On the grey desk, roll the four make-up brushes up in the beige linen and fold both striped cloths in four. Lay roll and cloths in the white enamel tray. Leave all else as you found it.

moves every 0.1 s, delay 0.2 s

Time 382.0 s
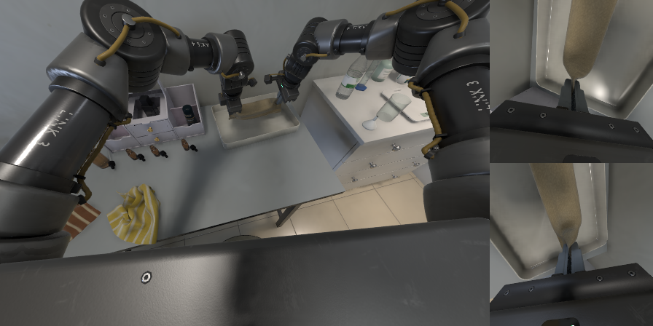C558 R531618403488592536471462588004e577530334 L479619387488593535529537412004e448532322 E495558

R500510498502500500500 L500510498
R501510497 L501510497501500500500e497510502
R502509496501500501500 L502509496e497511502
R502509495501500501500 L502509494501500501500e497511502
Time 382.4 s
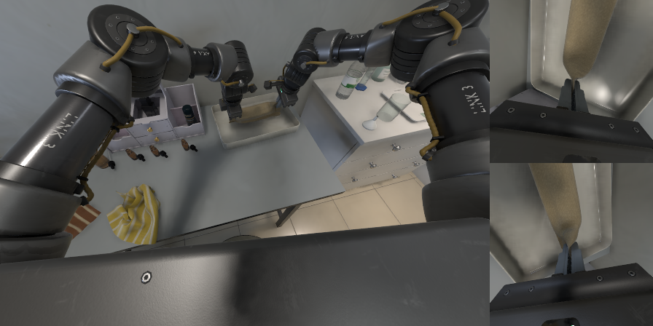C558 R531623403488592538471460587004e578533334 L479624386488592537529539413004e447535322 E495558

R502508493 L502508493e495508501
R502508491 L503508491501500500500e496509502
R503507491501500500500 L502507491501500500500e494506501
R503507491e511508498 L503507491
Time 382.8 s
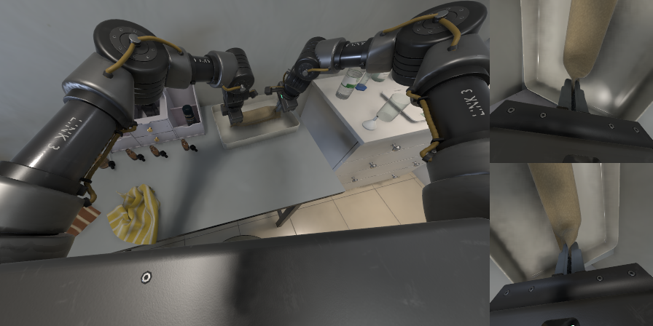C558 R532627401487591540472458586004e580536334 L480628384487592538529540413004e445539323 E495558

R503508491e511510498 L503508491
R503507491 L503507491
R503507490 L503507490
R503506490 L502506490
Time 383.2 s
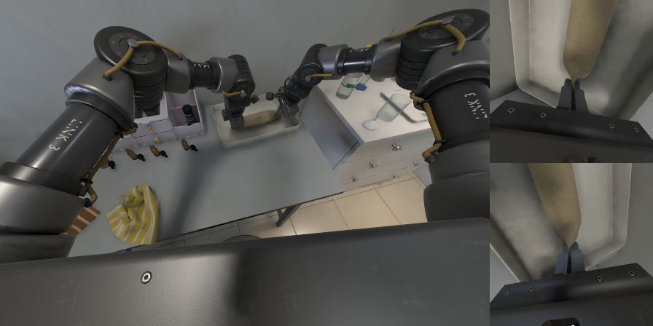C558 R533629397487591540472458586004e584538333 L481630381487591539529541413004e444541324 E495558

R503506489 L503506490
R503505490499500500500 L503505490499500500500
R503505490498500500500 L504505489498500500500
R503505489497500499500 L503505489498500499500
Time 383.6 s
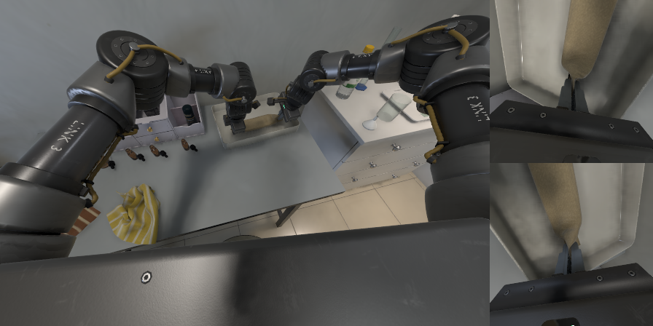C558 R535632393487591540472458586004e587539333 L482633377487591539529541413004e444542324 E495558

R504505489 L503504489498500499500
R504504489498500499500 L503504489497500499500
R503503489498500499500 L503503489
R502502493 L502502493
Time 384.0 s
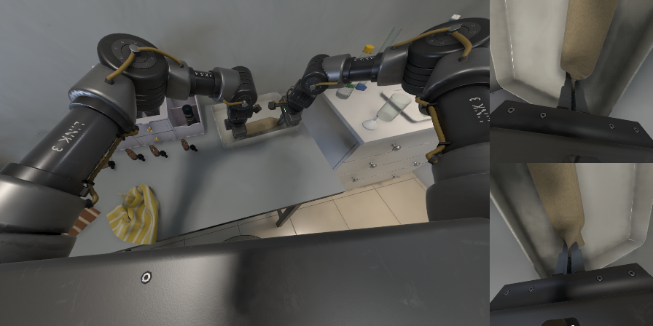C558 R536634389488592538471460587004e589540332 L484635373488592537529539412004e444543324 E495558

R501500498499500500500
L500500500499500500500
hold
R500500500
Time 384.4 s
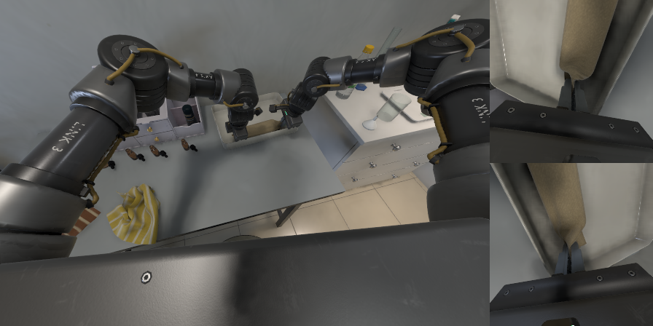C558 R537635386488593536471462588004e590540332 L485636370488593535529537412004e444544324 E495558

hold
hold
hold
hold
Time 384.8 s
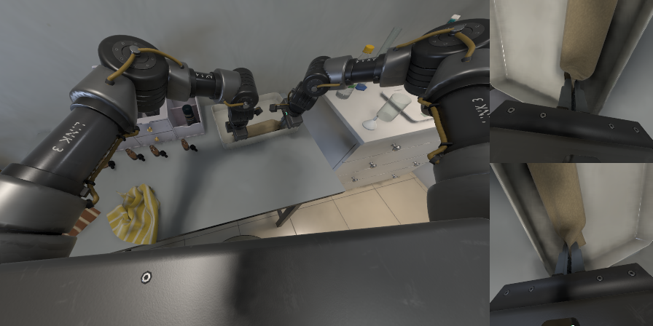C558 R537635386488593535471463588004e590540332 L485636370488593534529536411004e444544324 E495558

hold
hold
hold
hold
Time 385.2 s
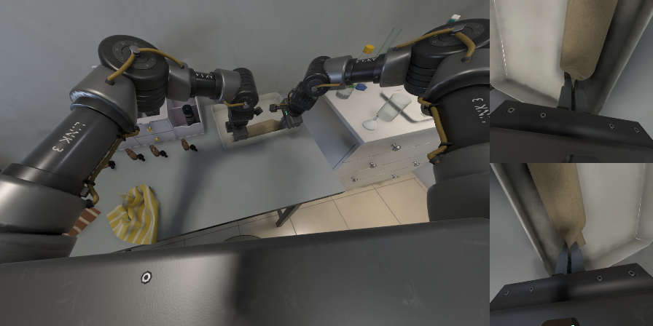C558 R537635386488593535471463588004e590540332 L485636370488593534529536411004e444544324 E495558

R500500500500500500510 L500500500500500500510
R500500500499500500514 L500500500500500499513
L500500500499500499500
R500499500499500499520 L499500500499500500518
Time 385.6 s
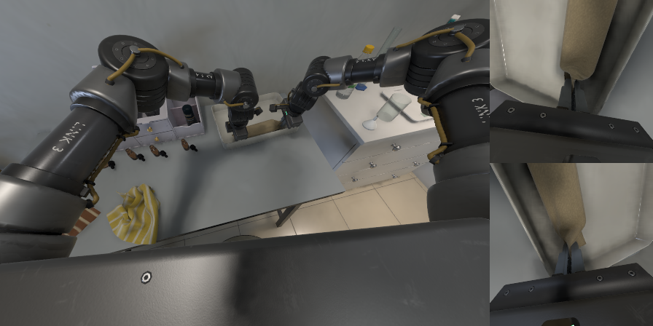C558 R537635386488593535471463588004e590540332 L485636370488593534529536411004e444544324 E495558

R500499500499500499500 L500499500499500500500
R500498500499500499509 L500499499499500500508
R500498500499500500500 L500498499498500499500
R500498499499500500500 L500498499
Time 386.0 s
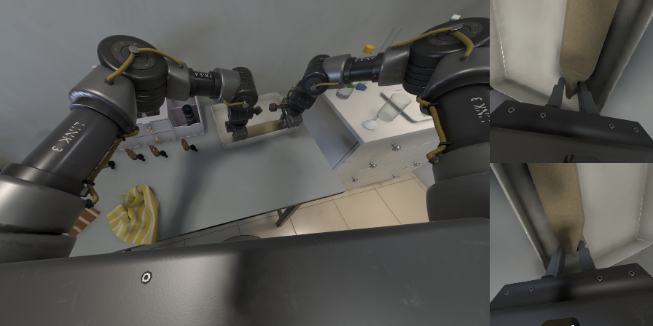C558 R537635386489594534471465589032e589540332 L485636370489594533529535411032e443544324 E495558

R500496499497500499500 L500495499498500499500
R500493498496500499500 L501492498496500499500
R500488497495500499500 L501488498495500499500
R501485496495500498506 L501485497495500498506
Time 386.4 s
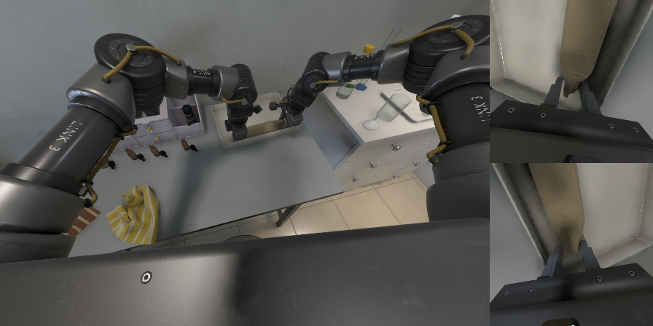C558 R537634386490595531471467590034e588539332 L485635369490595530530532410034e443543324 E495558

R501481497495500498500 L501482496495500498500
R501480496495500498500 L501480496495500498500
R501478496494500498500 L501478496494500498500
R502477495493500498500e490480499 L501477496493500498500e502479497
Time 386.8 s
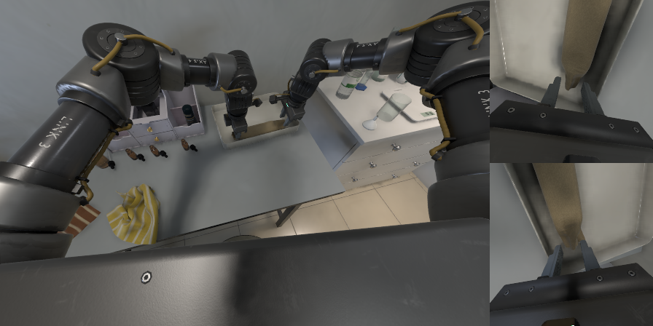C558 R537628385492597524470474592034e586535332 L485628368493597523530524408040e442540324 E495558

R502474495493500497500 L501474496492500498500e503474495
R501471495492500497500 L501472495492500498500e504476495
R501469495492500497500 L502469494492500498500e503477494
R501470495493500498500 L502470495493500498500e505476493
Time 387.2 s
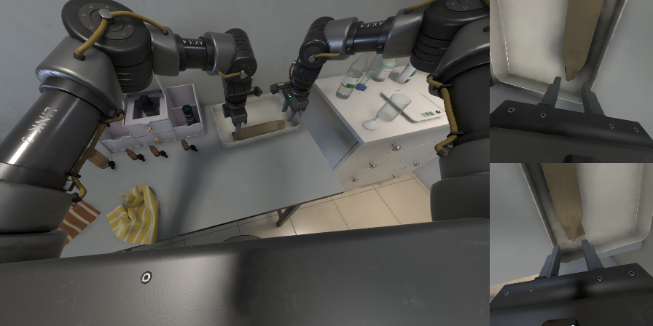C558 R538618383495599515469484594040e583527332 L486619367496599514531514406040e442532323 E495558

R501480496495500498500 L501479497495500498500
hold
hold
hold
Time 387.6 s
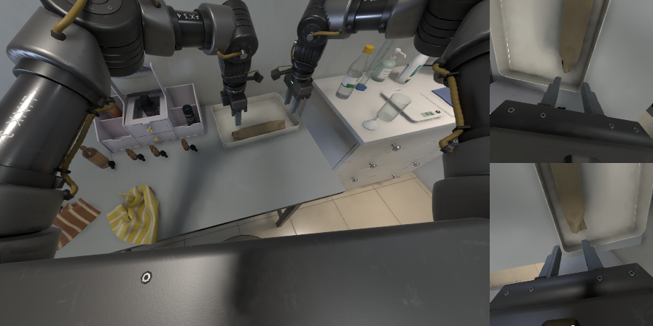C558 R538608381498600507469493595040e578520331 L486608365498600505531506405040e444523321 E495558

hold
hold
B499500500
B491500503
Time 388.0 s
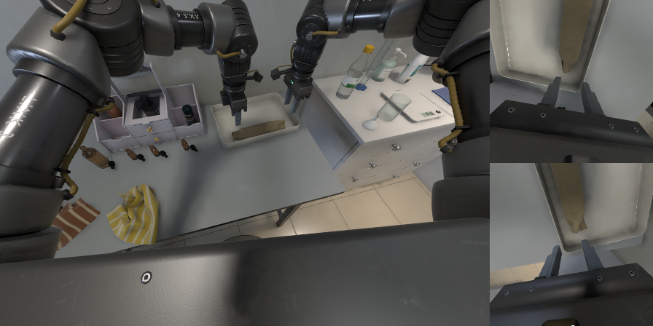C558 R539608381498600506469493595040e578520331 L486609365499600505531505405040e444523320 E495558

B476500509
B460499516
B449499520
B444499521
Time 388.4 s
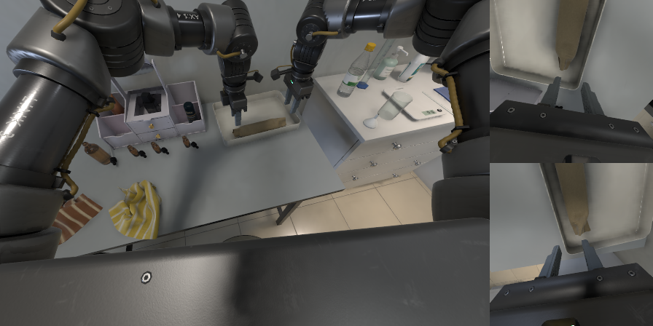C558 R539609380498600506469494595040e578520330 L486610364499600504531505405040e444523320 E495558

B446499519
B456499517
B472500510
R500504505 B489500505
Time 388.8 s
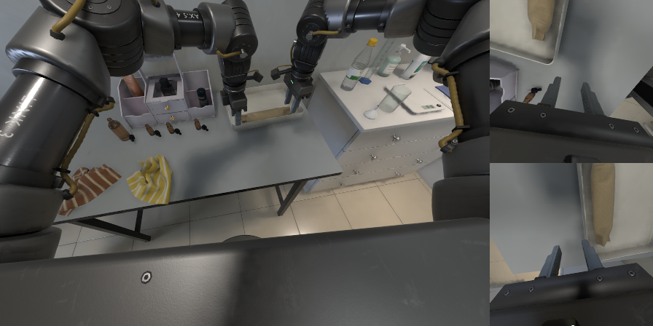C557 R539607382498600507469493595040e578520335 L486608366499600506531506405040e444523325 E495558

B498500509
B501500522
L498500500 B501500538
R497498499 B500500552
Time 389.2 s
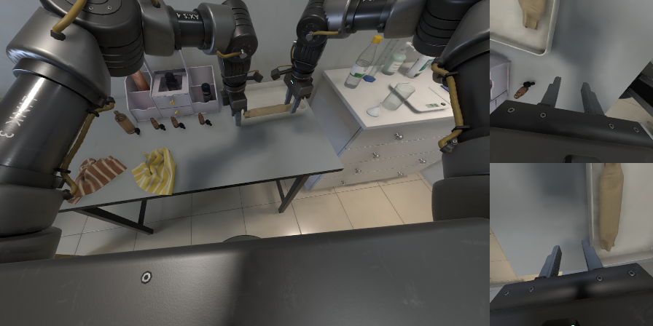C558 R538608381498600507469493595040e578520330 L486609365498600505531505405040e444523321 E495558

R496499500 B500500563
L498500500 B500500570
R499500500 B500500576
L499500500500499500500 B500500578
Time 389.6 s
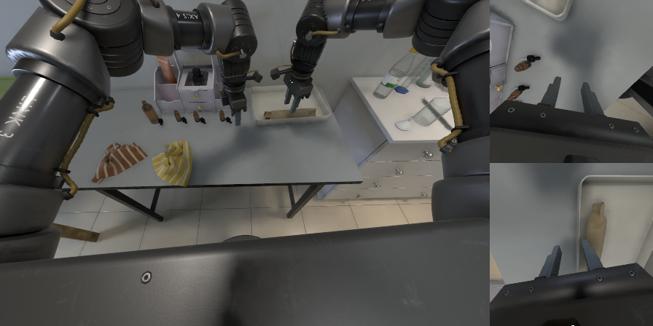C558 R538608381498600507469493595040e580520329 L486609365499600505531505405040e446523322 E495558

B500500578
B500500574
B500500568
L501499499 B500500558
